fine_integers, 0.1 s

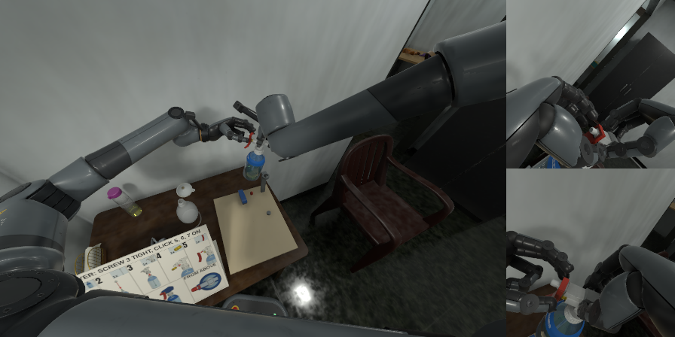R 581 22 431, 14 31 -94, 90 -43 -1, 12, tips 17 32 123, 25 60 125, 6 61 124, -13 53 121. L 598 72 441, -31 -93 -19, -95 32 -1, 34, tips 16 -22 123, 26 -72 125, 6 -72 125, -13 -40 66. Base. Head 6 49. Camera 129 8 803, 66 7 -75, 10 -100 0
58140,2224,43079,-24721,-15582,-4213,1166,1730,3221,12345,2465,5973,12462,560,6101,12406,-1311,5303,12066,59826,7199,44113,10786,-15114,9020,3409,1640,-2174,12330,2584,-7227,12455,560,-7239,12481,-1309,-4004,6637,0,0,0,996,8487

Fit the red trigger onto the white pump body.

58109,2236,43197,-24708,-15575,-4248,18,2243,6124,11139,2365,4181,11684,560,5099,12000,-1323,5248,12041,59611,6582,43893,10795,-15113,9010,3389,1646,-2161,12331,2601,-7155,12453,560,-7244,12477,-1336,-4069,6591,-1,3,3,1009,8477
